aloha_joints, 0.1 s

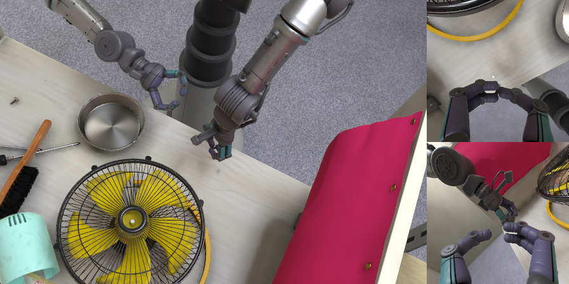R joints 52 43 101 112 14 -4 -7, 337 26 175, 34 94 -2, 74 -28 -62, 13, tips 0 -13 84, 8 12 85, -8 12 85. L joints 128 1 15 94 -19 -30 73, 380 112 118, 9 -7 -99, -66 -75 -1, 0, tips 0 6 84, 8 -5 85, -8 -4 83. Torso joints 291. Camera 778 126 913, -46 -2 -89, -33 93 15
[2.235, 0.021, 0.267, 1.649, -0.337, -0.526, 1.272, 0.00, 0.000, 0.006, 0.084, 0.008, -0.005, 0.085, -0.008, -0.004, 0.083, 0.906, 0.752, 1.766, 1.956, 0.243, -0.073, -0.124, 0.15, 0.000, -0.013, 0.084, 0.008, 0.012, 0.085, -0.008, 0.012, 0.085, 0.291]

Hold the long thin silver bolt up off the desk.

[2.384, -0.009, 0.317, 1.741, -0.310, -0.516, 1.424, 0.00, 0.000, 0.004, 0.082, 0.008, -0.002, 0.083, -0.008, -0.003, 0.083, 0.777, 0.723, 1.868, 1.930, 0.284, -0.125, -0.107, 0.16, 0.000, -0.013, 0.084, 0.008, 0.012, 0.085, -0.008, 0.012, 0.085, 0.292]
